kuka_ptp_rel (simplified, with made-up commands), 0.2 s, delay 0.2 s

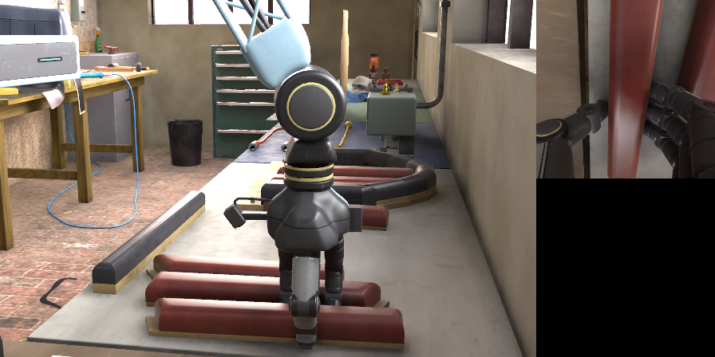R joints 23 61 23 97 141 -30 97, 733 -67 27, -1 3 -100, -27 96 3, 44, tips 0 -33 174, 30 35 178, 0 35 178, -30 34 177. Torso joints 723. Camera 1007 -845 394, -38 90 -22, 92 39 0

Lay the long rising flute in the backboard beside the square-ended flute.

PTP_REL {A1 0.85, A2 -3.25, A3 1.76, A4 1.82, A5 0.65, A6 -1.81, A7 -0.76}
GRIP(25.1)
SET_index({index_x 0.0, index_y -1.7, index_z 0.4})
SET_ring({ring_x 0.0, ring_y -0.9, ring_z 1.1})
